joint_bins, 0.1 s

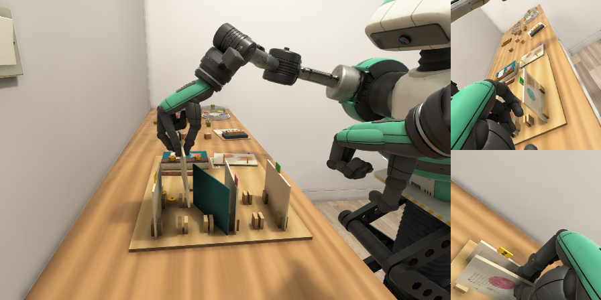R joints 117 8 -89 69 68 -78 62, 653 58 161, -1 1 -100, 100 2 -1, 0, tips 14 37 124, 23 50 125, 6 52 124, -10 40 59, -21 39 54. L joints 93 97 -67 124 139 -66 -56, 393 239 159, 5 -26 -97, -20 94 -26, 23, tips 17 -20 106, 17 -73 107, 6 -43 74, -10 -40 66, -21 -39 59. Torso joints 148. Base. Camera 626 559 330, -12 -94 -32, -99 11 3

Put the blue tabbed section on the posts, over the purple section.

132 129 133 122 135 122 126 0 128 128 128 128 128 128 128 128 128 128 128 128 128 128 128 128 128 128 128 128 128 128 63 128 128 128 128 128 128 128 128 128 128 128 128 128 128 128 128 128 128 128
